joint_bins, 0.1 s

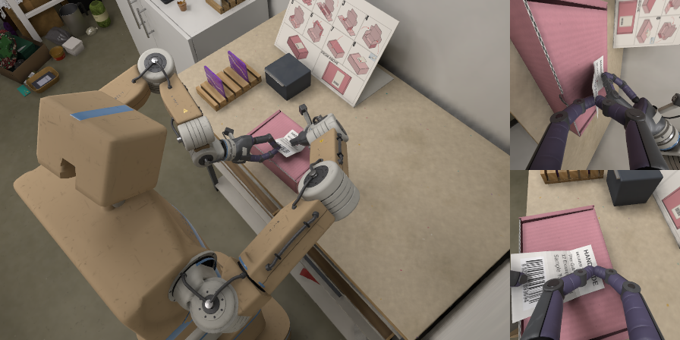R joints 108 7 -131 68 -18 26 -167, 550 -19 934, 21 55 -81, 94 -34 1, 0, tips 0 -7 144, 0 4 145. L joints 97 3 -106 116 -72 -61 5, 455 2 958, 79 -34 -52, 52 -9 85, 0, tips 0 7 145, 0 -4 146. Torso joints 473. Base. Camera -14 -526 1968, 32 44 -84, 70 -71 -11

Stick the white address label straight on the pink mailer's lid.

128 128 128 127 128 128 128 0 128 131 126 128 124 125 128 128 128 128 129 128 127 0 128 133 132 128 120 134 128 128 128 128
